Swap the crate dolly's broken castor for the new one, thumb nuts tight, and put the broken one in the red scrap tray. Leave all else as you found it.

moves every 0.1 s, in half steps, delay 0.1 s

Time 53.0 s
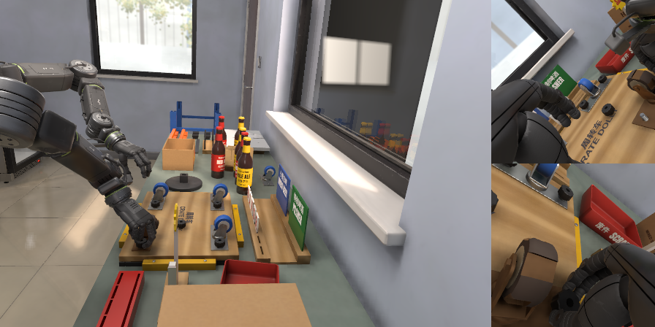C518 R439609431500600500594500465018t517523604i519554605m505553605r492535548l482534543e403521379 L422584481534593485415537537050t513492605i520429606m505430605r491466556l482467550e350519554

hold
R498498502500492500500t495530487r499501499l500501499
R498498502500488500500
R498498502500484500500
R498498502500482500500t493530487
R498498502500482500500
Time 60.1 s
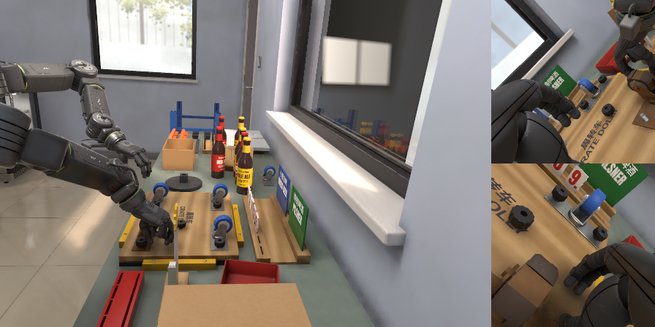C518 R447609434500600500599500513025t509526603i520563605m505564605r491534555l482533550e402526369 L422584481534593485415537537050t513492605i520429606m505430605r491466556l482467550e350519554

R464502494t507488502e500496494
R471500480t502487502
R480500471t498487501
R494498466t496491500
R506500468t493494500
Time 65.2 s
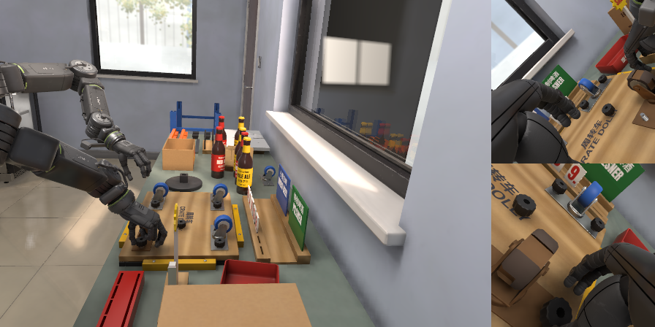C518 R443609430500600500599500512046t514505604i520563605m505564605r491534555l482533550e401525365 L421584481534593485415537537050t513492605i520429606m505430605r491466556l482467550e350519554

R530498504t496510500
R521498517t500510500
R514498525t503509500
R502498530t506508500
R492498531t509506501e506500532
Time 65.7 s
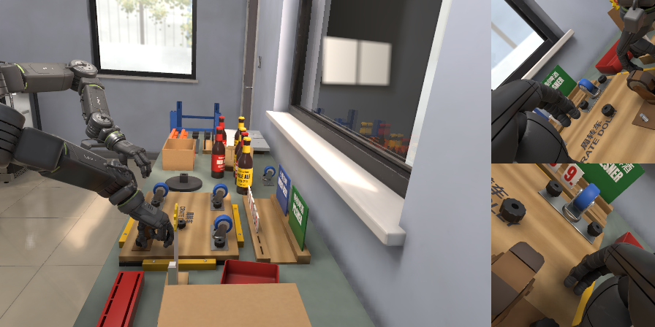C518 R448609431500600500599500513036t504515603i520563605m505564605r491534555l482533550e401525367 L422584481534593485415537537050t513492605i520429606m505430605r491466556l482467550e350519554

R478500527t511503501
R469500518t511497502
R464502506t510493502
R465502492t506489502
R471500480t502488501
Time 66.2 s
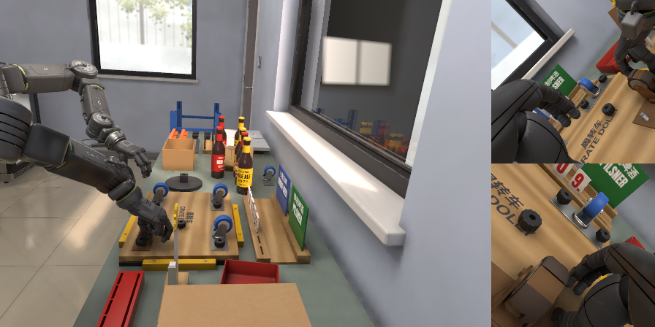C518 R445608435500600500599500513027t518524604i520563605m505564605r491534555l482533550e402525370 L422584481534593485415537537050t513492605i520429606m505430605r491466556l482467550e349520554

R478500471t498488501
R476498475t495491500
R473496482t493493500
R477496489t492497500
Rt496503500
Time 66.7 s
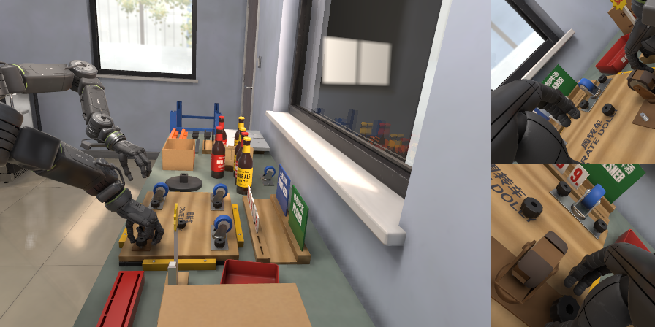C518 R440608432500600500599500512041t515510605i520563605m505564605r491534555l482533550e401525366 L422584481534593485415537537050t513492605i520429606m505430605r491466556l482467550e350520554

Rt498505500
hold
hold
hold
R510500499
R520500499
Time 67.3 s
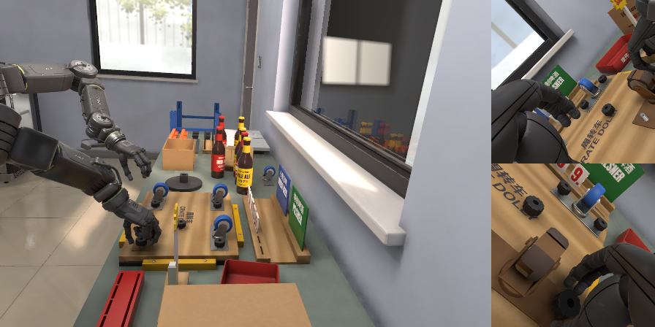C518 R439608431500600500599500512037t513514605i520563605m505564605r491534555l482533550e401524365 L422584481534593485415537537050t513492605i520429606m505430605r491466556l482467550e350520554

R524502492
R521500485e500496500
R523500480
R529500482t499506500
R532500492t499509499
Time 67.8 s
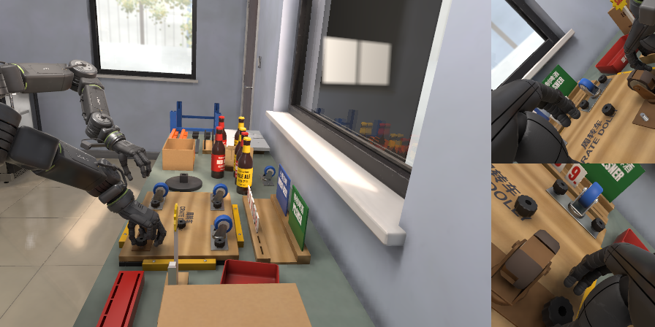C518 R442608430500600500599500513043t514508605i520563605m505564605r491534555l482533550e401524365 L421584481534593485415537537050t513492605i520429606m505430605r491466556l482467550e350519554

R532498504t500512499
R525498518t502513499
R516498527t505512499
R502498532t506509500
R492500531t506503500
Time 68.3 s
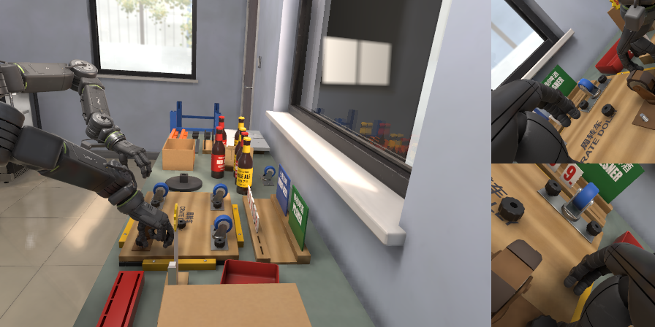C518 R448608430500600500599500513032t509519603i520563605m505564605r491534555l482533550e401525367 L422584481534593485415537537050t513492605i520429606m505430605r491466556l482467550e350519553

R494500526t504499501
R499496522t503496501
R503478514t500494501e503486516
R500462506500506500500t498494501
R481464491500542500500
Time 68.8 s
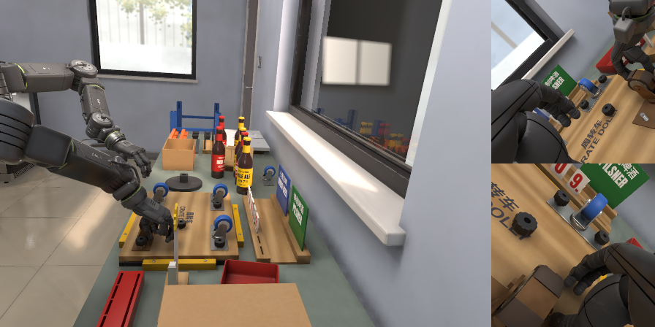C518 R448608436500600500599500512031t515520604i520563605m505564605r491534555l482533550e402525371 L422584481534593485415537537050t513492605i520429606m505430605r491466556l482467550e350519554

R461478480500582500500t498497500e504500530
R446492471500612500500e506496556
R442500470500620500500e507486572
R456500477498592498500e500480560
R473498486e501486542
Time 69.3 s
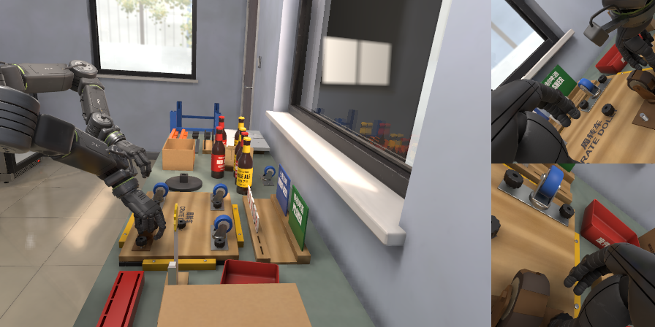C518 R442604433499600501593501462036t513515605i520563605m505564605r491534555l482533550e403522377 L422584481534593485415537537050t513492605i520429606m505430605r491466556l482467550e350520554

hold
hold
hold
hold
R500516498t500503500i500497500m500497500
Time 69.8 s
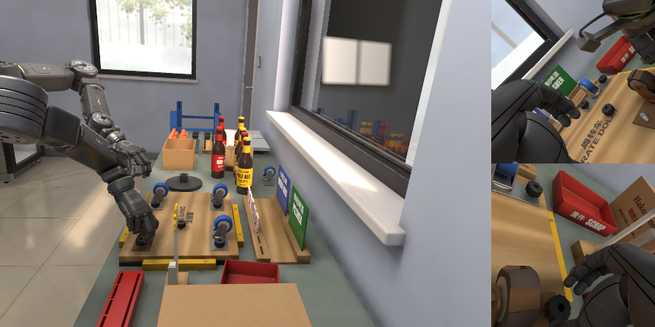C518 R439604431500600500581500442036t513515605i520563605m505564605r491534555l482533550e403520382 L422584481534593485415537537050t513492605i520429606m505430605r491466556l482467550e350519554

R500530496t500505500i500495500m500495500
R498530496t500505500i500495500
Rt500505500i500494500m500495500
Rt500504500i500494500m501495500
Rt500504500i500494500m501495500
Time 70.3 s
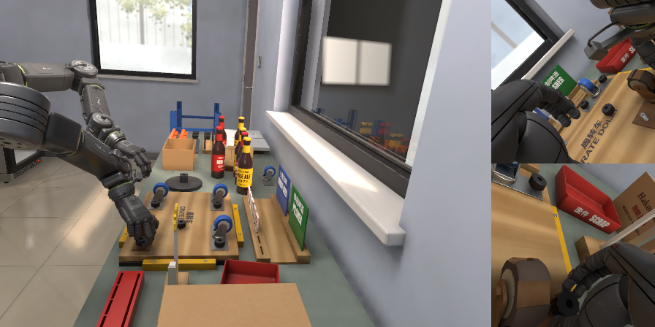C518 R439608431500600500581500442026t513520605i520558606m505559605r491534555l482533550e403523383 L422584481534593485415537537050t513492605i520429606m505430605r491466556l482467550e350519554

Rt500499500i500498500m500495500
R498500498500496500500t500505499i499497499m500498499
R500500498500472500500t501514497i499494498m499495498r500500498l501500498
R498500498500446500500t502522493i499490497m500492496
R498498498500426500500t502522493i499490497m500491496r500500498
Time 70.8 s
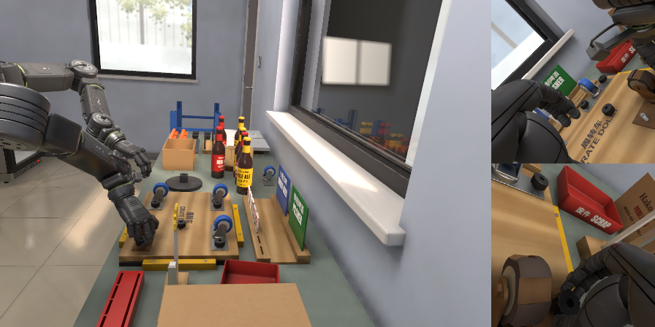C518 R439608431500600500584500445021t513521605i520554605m505555605r491534555l482533550e403523382 L422584481534593485415537537050t513492605i520429606m505430605r491466556l482467550e350519554

R498498498502416500500t502522492i498489496m500490496r500500498l501500498
R498498498502410500500t502521493i498488496r500500498e493510418
R498498498502410500500r500500498l500500498
R498498498500410500500r500500498l500500498e487514421
R498498498500410500500e484514431
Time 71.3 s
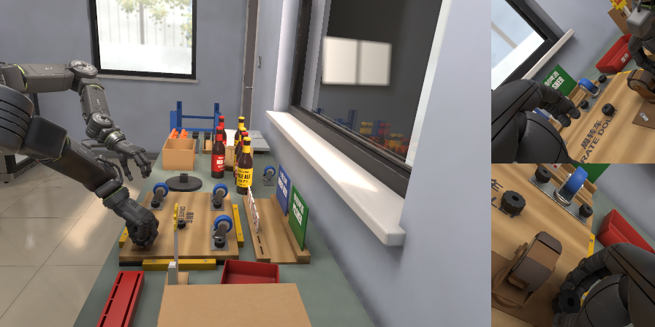C518 R439608431500600500600500498019t512523604i521554605m506555605r492534552l483533547e402522370 L421584481534593485415537537050t513492605i520429606m505430605r491466556l482467550e350520554

R498498498502410500500t503521493r500500498l500500498
R498498498502414500500e487506449
R500494498502436498500
R500492500r500501498l500501499
R500490500
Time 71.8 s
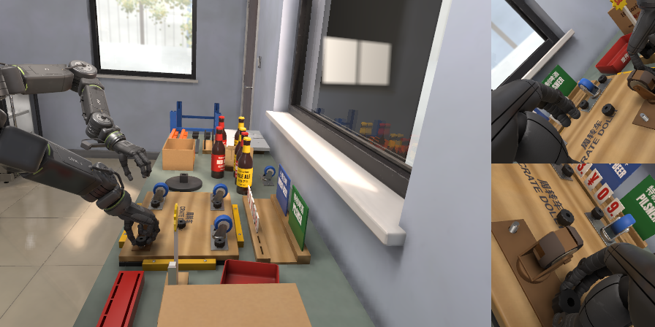C518 R439608431500600499584501554019t512523604i521554605m506555605r492534549l482533544e399523358 L422584481534593485415537537050t513492605i520429606m505430605r491466556l482467550e349520554

R498490500
hold
hold
hold
hold
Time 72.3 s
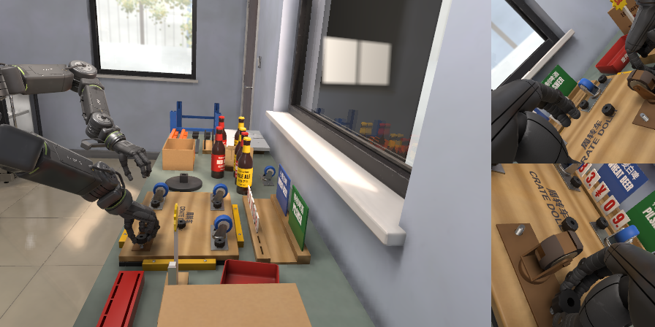C518 R439607431500600500581500559019t513523604i521554605m506555605r492535548l482534543e399522357 L422584481534593485415537537050t513492605i520429606m505430605r491466556l482467550e349520554

R498492498t504522492r500501499l500501499
R502486498
R524482500500504500500
R550480505500510500500
R575486507500516500500
R589492510500518500500e513512547
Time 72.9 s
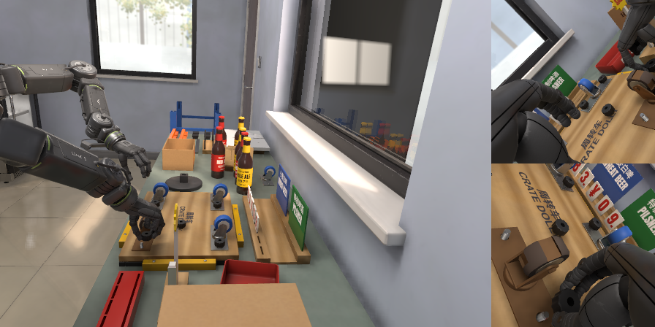C518 R443604432500600500582500557019t514523604i521554605m506555605r492536547l481535542e399520358 L421584481534593485415537537050t513492605i520429606m505430605r491466556l482467550e349520554

R593498510500520500500e513526547
R587506508502518500500
R564518504500514498500
R538530502
R516534501500504498500
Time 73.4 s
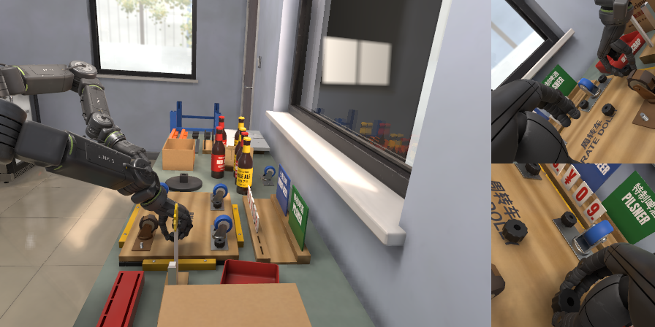C518 R460605434499600500588501547019t514523604i521554605m506555605r492536547l481535542e402524367 L422584481534593485415537537050t513492605i520429606m505430605r491466556l482467550e349520554

R506530500
R500520500
hold
hold
R498500498
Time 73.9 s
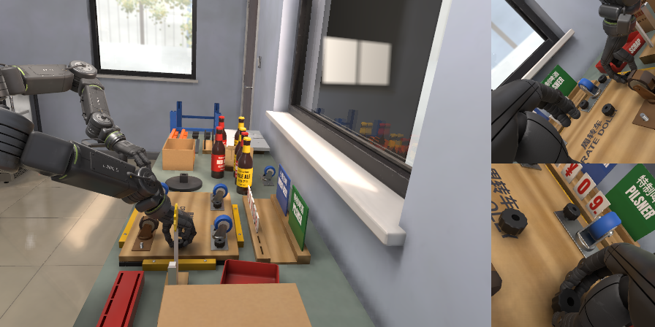C518 R462610434500600500589500546019t514523604i521554605m506555605r492536547l481535542e402529370 L422584481534593485415537537050t513492605i520429606m505430605r491466556l482467550e349520554

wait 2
Rt502511497i498494498m500495498
Rt500501500i500499500m500499500
Rt500499500i500501500m500501500
Rt500499500i500502500m500502500
Rt500499500i500502500m500503500
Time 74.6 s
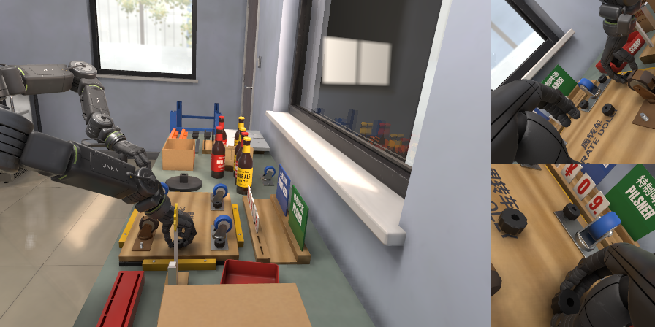C518 R462610434500600500589500546022t513521605i521555606m506556605r492536547l481535542e402529370 L422584481534593485415537537050t513492605i520429606m505430605r491466556l482467550e349520554

Rt500498500i500503500m500503500
Rt500492500i500509500m500508500r500500502l500499503
R498498498t500488500i499514500m500513500r500499503
Rt499484500i499517500m500516500r500499506l501498505
Rt499484500i499517500m500516500r500499505l500500503
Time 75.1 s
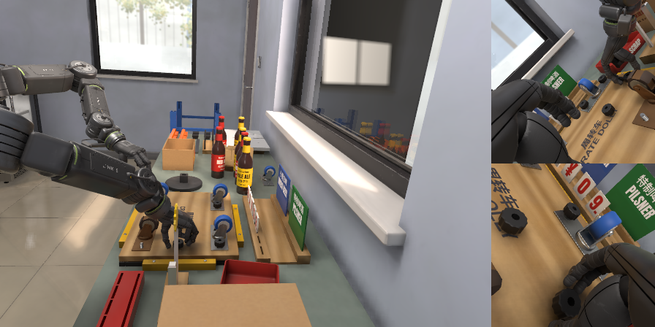C518 R462610434500600500589500546042t513512605i521567606m506567605r492535549l481534545e402529370 L422584481534593485415537537050t513492605i520429606m505430605r491466556l482467550e349520554

hold
Rl500500501
Rr500500502l501499503
hold
R498490498l500500501
R498472498
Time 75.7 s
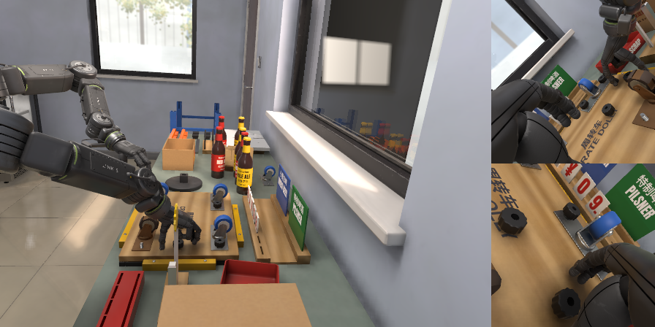C518 R462610434500600500589500546070t512498605i520581606m506580605r492534555l482533550e402529370 L422584481534593485415537537050t513492605i520429606m505430605r491466556l482467550e349520554

R498446498l500499500
R496420500l500499501e497446486
R475412510500510500500
R440422528500528500500
R403446546500546500500
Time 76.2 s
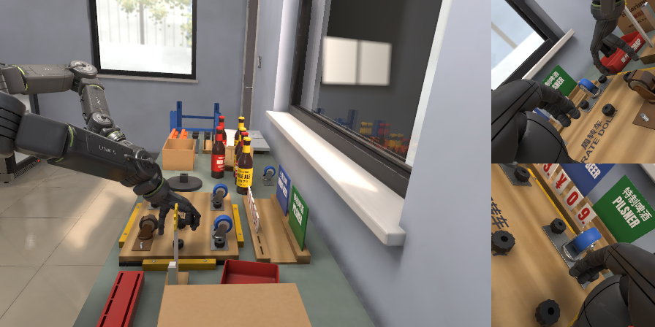C518 R460598434500600500590500543070t512498605i520581606m506580605r492534555l482532550e402522368 L422584481534593485415537537050t513492605i520429606m505430605r491466556l482467550e349520554

R376468560500560500500e505476542
R387484555500554500500e505486552
R424492537500536498500e505496540
R461498517e504502526
R484500505500508500500
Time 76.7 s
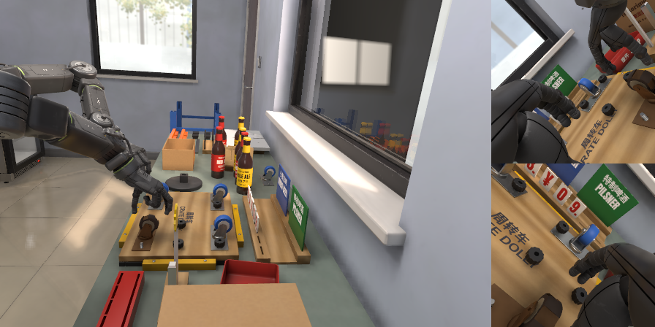C518 R441593444500600500599500513070t512498605i520581606m506580605r492534555l482532550e402516373 L421584481534593485415537537050t513492605i520429606m505430605r491466556l482467550e349520554

hold
hold
hold
R498520498t500504500i500497500m500495500 L486480539506500502500e459496519
R498542498 L473460580510500503500e410496538
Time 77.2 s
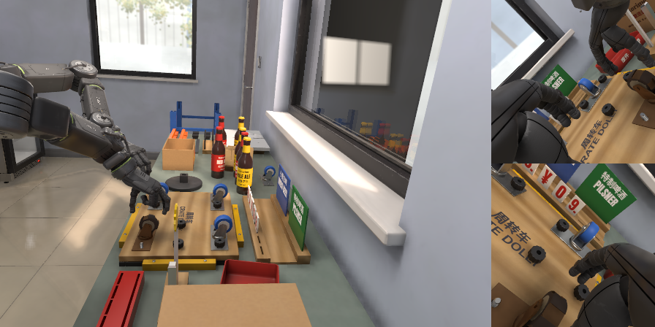C518 R440593445500600500599500511070t512498605i520581606m506580605r492534555l482532550e402516374 L421584481534593485415537537050t513492605i520429606m505430605r491466556l482467550e350520554

R496552498t500504500i500497500m500495500 L463446613514500505500e375496546
R496548500t500504500i500497500m500495500 L458438623516500505500e362502541
R496534498t500504500i500497500m500495500 L458438625516500505500e364514531
Rt500504500i500497500m500495500 L458438625516500507500e371526520
Rt500504500i500497500m500495500 L458438625516502507500
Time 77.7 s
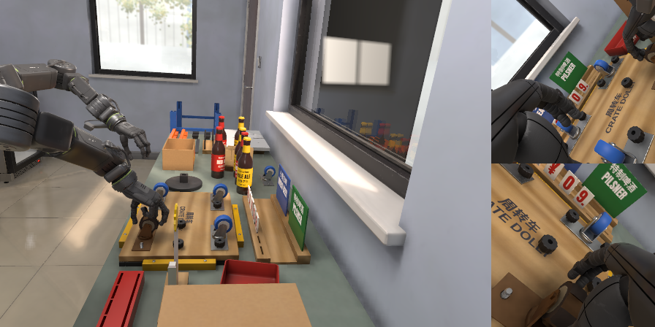C518 R440602445500600500599500511056t513505605i520576606m506572605r492534555l482532550e403522376 L415574505531595495414530540050t513492605i520429606m505430605r491466556l482467550e327520561

Rt500504500i500497500m500495500 L458438625516502507500
Rt500504500i500497500m500495500 L456436627516502507500
Rt500504500i500497500m500499500 L456436627516502507500
Rt500504500i500497500 L456438627516502507500
Rt500499500i500496500m500501500 L456438627518500507500
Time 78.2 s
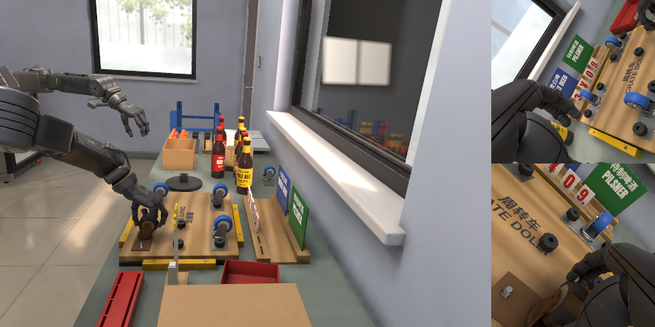C518 R440603444500600500599500511048t512509605i520571606m506568606r492534555l482532550e403523376 L407562531527596506413522544050t513492605i520429606m505429605r491466556l482467550e306526562

L456438627518500507500
Ri500496500 L456438629518500507500
Rt500507499i500498499m500496499l501500499 L456436629518500507500
Rt501519497i499493499m499491498r500500498l501501498 L456438629518500507500
Rt502529494i499487498m499486496 L456438629518500507500e508498501
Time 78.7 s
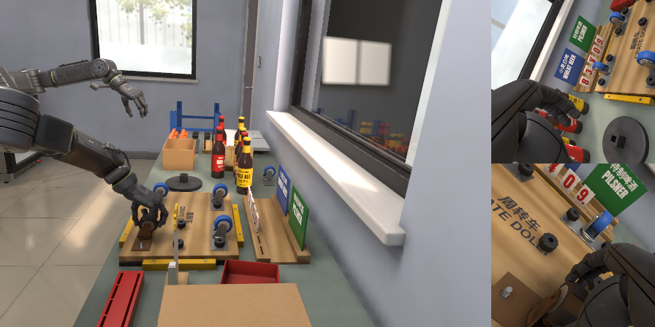C518 R440603444500600500599500511045t512510604i520568605m506567605r492534555l482532550e403523376 L398550557523596517412513546050t513492605i520429606m505429605r491466556l482467550e297529560

Rt503529493i499485498m499486496r500500498l501500498 L460440623518500507500e514496503
R500488498t503530492i499483497m500483495r500500498l500500498 L470456588
R498474498r500500498 L481474549
R498458498m500484496r500500498l500500498 L491488519
R498444496t502530492r500500498l500500498 L496492504502498502500
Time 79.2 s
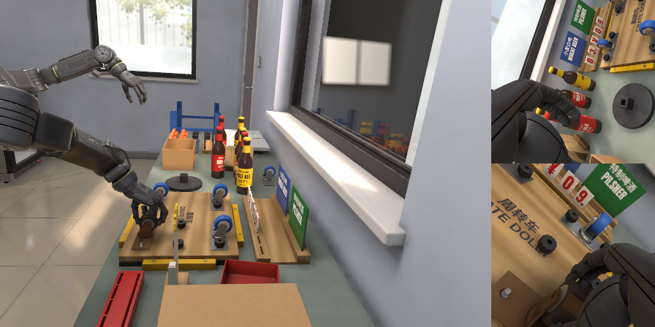C518 R440601445500600500599500511042t513512604i520568605m506566605r492534552l482533547e403522376 L392541576520595525412506547050t513492605i520429606m505429605r491466556l482467550e298529561

R501420482500498500500e494450476
R504396464500494500500r500500498l500501498e487430453
R504376442500492500500e477418427
R505364424500490500500r500500498l500501498e466416410
R506358411500488500500e456420401
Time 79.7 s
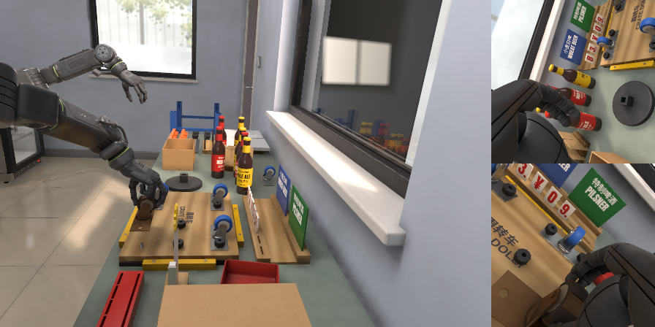C518 R441583439500600500599500513042t512512605i520567605m506566605r492534549l482534544e401511368 L392541577519595525412506546050t513492605i520429606m505429605r491466556l482467550e298529561

R508356407500488500500e447428399
R508356407500488502500r499501499l500501499e442438404
R508356407500486502500e438446410
R506356405500486502500
R506362411500488500500
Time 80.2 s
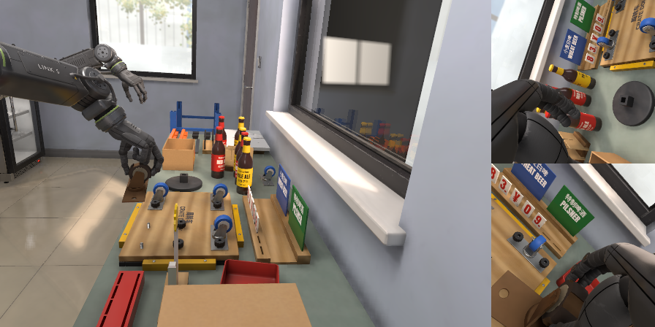C518 R443555421500600500598500522042t512512605i520567605m506566605r491535547l482535543e391497349 L392541576519595525412506546050t513492605i520429606m505429605r491466556l482467550e298529561

R504400434500490500500r500501499
R502442462
L498500498
R500490494500500500500
hold
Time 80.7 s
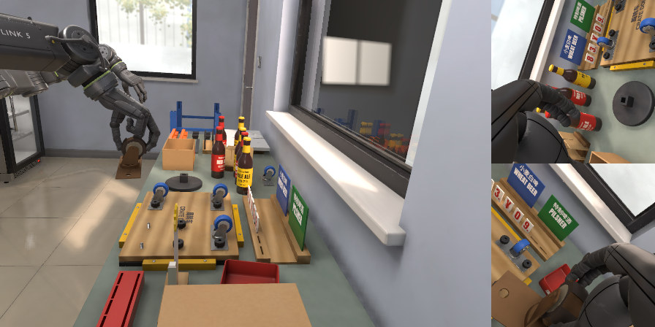C518 R444540411500600500596500527042t512512605i520567605m506566605r491536547l482535543e383493339 L392541576519595525412505546050t513492605i520429606m505429605r491466556l482467550e298529561

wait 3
L498496496
hold
L498496494
hold
hold
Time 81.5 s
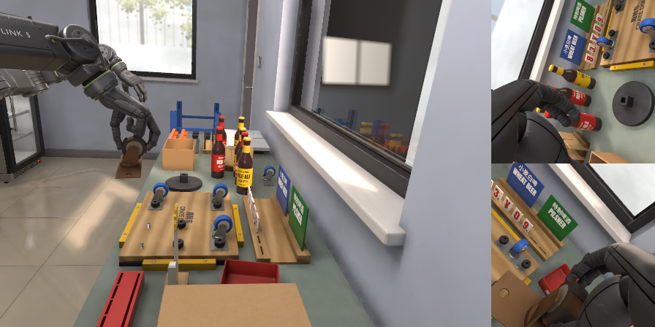C518 R444539411500600500596500526042t512512605i520567605m506566605r491536547l482535543e383493339 L392541576519595525412505546050t513492605i520429606m505429605r491466556l482467550e298529561

hold
L498498498
hold
B503498500
B512493500
B525487500
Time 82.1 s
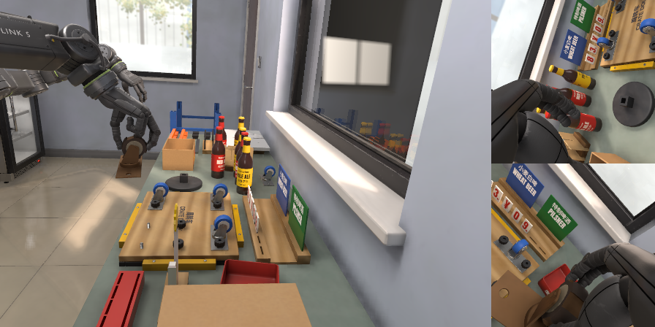C518 R444539411500600500596500526042t512512605i520567605m506566605r491536547l482535543e383493338 L392541576519595525412506546050t513492605i520429606m505429605r491466556l482467550e299529560

B536480499
B545475499
B549472499
R500500498 B550472499
B546474499
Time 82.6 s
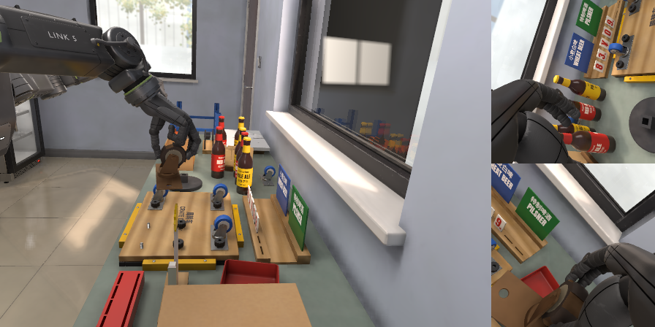C518 R469540400500600500597500526042t512512605i520567605m506566605r491536547l482535543e404493329 L418541565519595526412505547050t513492605i520429606m505429605r491466556l482467550e320529552

B539478499
B529484500
B518491500
hold
hold
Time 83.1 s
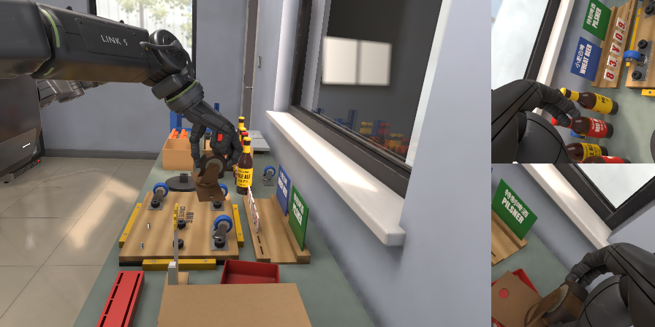C518 R486540392500600500597500526042t512512605i520567605m506566605r491536547l482535543e424493321 L435541557519595526412505547050t513492605i520429606m505429605r491466556l482467550e340529543

hold
hold
hold
hold
hold
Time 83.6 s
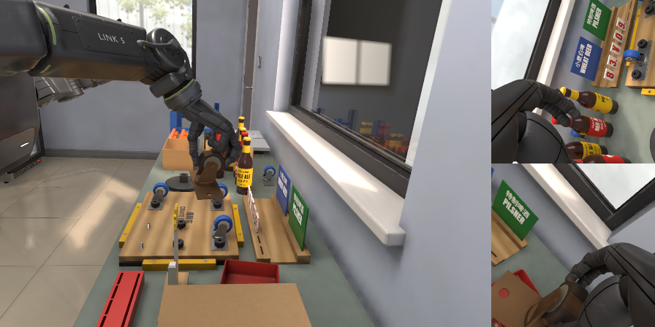C518 R485540393500600500597500526042t512512605i520567605m506566605r491536547l482535543e424493321 L434541558519595525412505547050t513492605i520429606m505429605r491466556l482467550e341529544

hold
R516542501
R540592503
R561630506498500500500e544554531
R567646506e549560541
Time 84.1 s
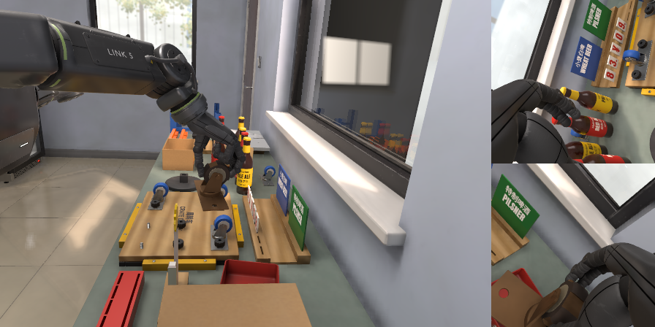C518 R489547394500600500597500526042t512512605i520567605m506566605r491536547l482535543e426496322 L434541558519595525412506547050t513492605i520429606m505429605r491466556l482467550e340529543

R567648506498498500500e547566543
R565650506e547574549
R565650506498498498500e546580555
R563650506e542586559
R552652505e536588560
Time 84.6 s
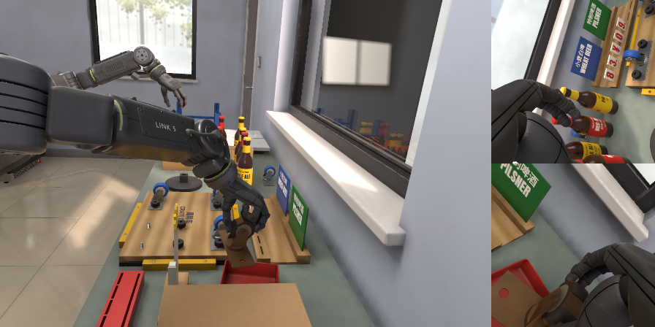C518 R503577395499600499596501527042t512512605i520567605m506566605r491536547l482535543e435509331 L434541558519595525412506547050t513492605i520429606m505429605r491466556l482467550e340529543

R538650504e528588554
R522630501
R508604499
R502576498500500498500
R498554498
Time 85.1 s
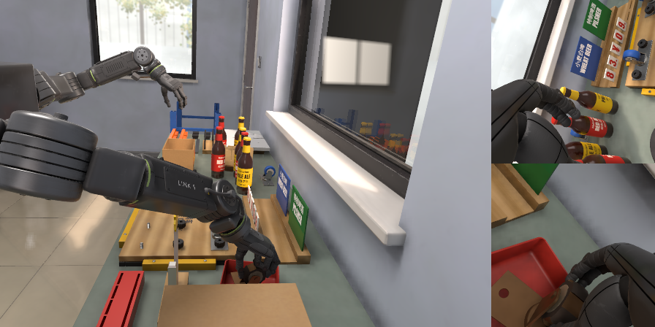C518 R510604396499600498596501527042t512512605i520567605m506566605r491536547l482535543e440525340 L434541558519595525412505547050t513492605i520429606m505429605r491466556l482467550e341529543

R498532498
Rt503531491m499484495
hold
hold
hold
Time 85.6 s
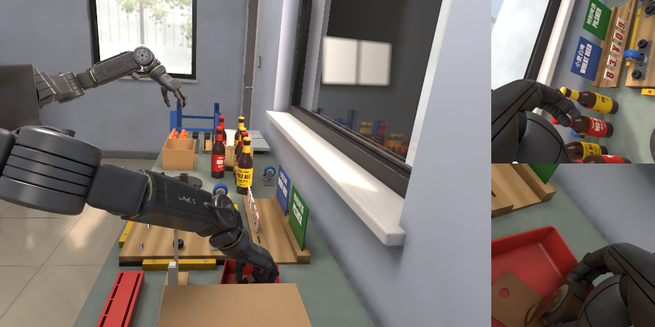C518 R510609396500600498596501527042t512512605i520567605m505566605r491536547l482535543e441530342 L434541558519595525412505547050t513492605i520429606m505429605r491466556l482467550e341529543

R498498498t502523495i499488499m500488497
Rt501508499i500496500m500496499
Rt500499500i500501500m500501500
Rt500499500i500501500m500501500
Rt500499500i500502500m500502500
Rt500499500i500502500m500502500
Rt500494500i500505500m500506500r500499501l500500501
Rt500490500i500510500m500510500r500498503
Rt500492500i500508500m500508500r500499505l500498504
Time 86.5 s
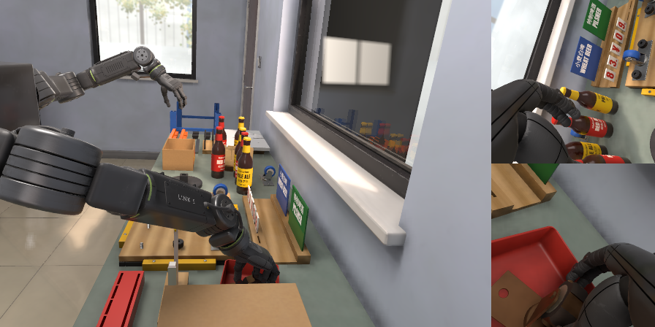C518 R510609396500600498596501527050t513508605i520571605m506570605r491536547l482535543e441530342 L434541558519595525412506547050t513492605i520429606m505429605r491466556l482467550e341529543

Rt500496500i500503500l501497504
R498498498r500500502l501498505
R498490498r500501503l500500503
R498478498l500501502
R498466498t500501500r500500502l500500502
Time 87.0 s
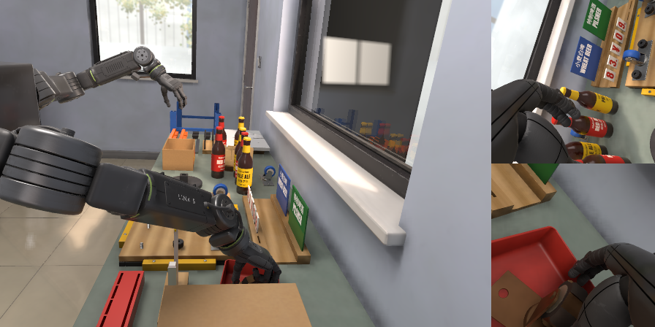C518 R510609396500600498596501527065t512500605i520578605m506578605r492534552l482533548e441530342 L434541558519595525412505547050t513492605i520429606m505429605r491466556l482467550e341529543

R498458498r500500501
R498438498e499460490
R496416496r500499501e495446484
R489392491500496496500e488436469
R479376479501492490500e474432444
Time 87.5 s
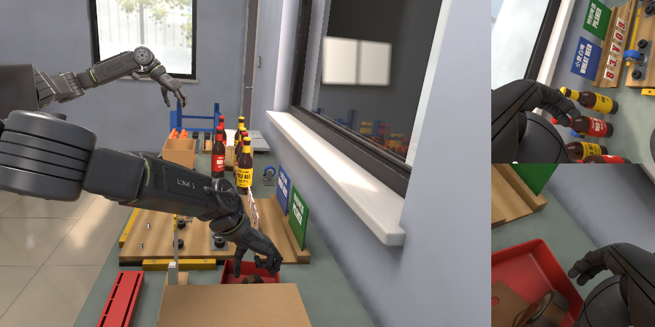C518 R510599396500600498596500527064t512501605i520578605m506578605r492535554l482533550e440523340 L434541558519595525412505547050t513492605i520429606m505429605r491466556l482467550e341529543

R464370464503484482500e459434418
R451370451506478476500e441442398
R442372444506474472500e427452388
R438374438508472469500e415460387
R436376438508470469500
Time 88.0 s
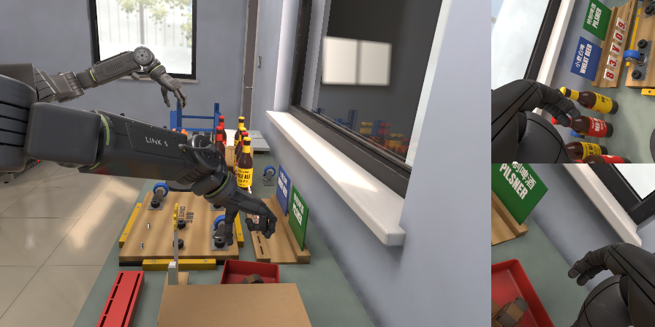C518 R504574390513599501592488537064t512501605i520578605m506578605r492534555l482533550e432511323 L434541558519595525412506547050t513492605i520429606m505429605r491466556l482467550e340529543

R436378438508470469500
R436378438506470470500
R440384442506472470500
R455414457505480478500
hold
